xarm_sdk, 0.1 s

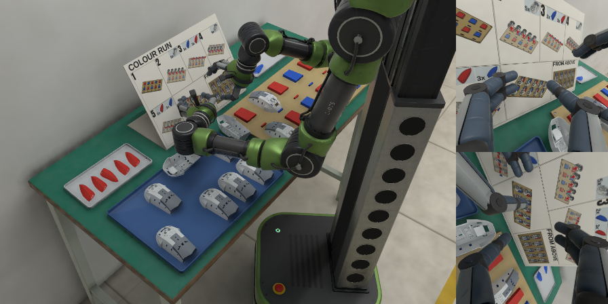R 395 -192 154, 61 -41 -68, 43 -55 71, 71, tips 0 -43 146, 12 44 147, -12 45 147. L 470 -146 127, 31 -92 -25, -92 -36 18, 47, tips 0 33 146, 12 -31 147, -12 -31 146. Base. Camera 292 1016 1050, 4 -71 -70, -100 -6 0
right.set_servo_cartesian([395.4, -192.2, 154.2, 133.7, -9.0, 47.6])
right.set_gripper_position(478)
right.move_thumb(0.0, -43.4, 145.8)
right.move_index(11.5, 44.1, 147.0)
right.move_middle(-11.5, 45.1, 146.9)
left.set_servo_cartesian([470.4, -146.1, 127.3, 144.2, -72.1, -34.1])
left.set_gripper_position(314)
left.move_thumb(0.0, 32.5, 145.7)
left.move_index(11.5, -31.1, 146.7)
left.move_middle(-11.5, -31.2, 146.5)
base.move(0.0, 0.0, 0.0)

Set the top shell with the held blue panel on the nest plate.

right.set_servo_cartesian([369.9, -170.6, 133.0, 151.0, -16.5, 19.5])
right.set_gripper_position(484)
right.move_thumb(0.0, -45.1, 145.8)
right.move_index(11.5, 43.7, 147.0)
right.move_middle(-11.5, 43.8, 147.1)
left.set_servo_cartesian([469.7, -146.0, 127.2, 144.2, -72.1, -34.2])
left.set_gripper_position(316)
left.move_thumb(0.0, 32.0, 145.7)
left.move_index(11.5, -31.3, 146.5)
left.move_middle(-11.5, -31.7, 146.5)
base.move(-0.1, -0.2, 0.0)
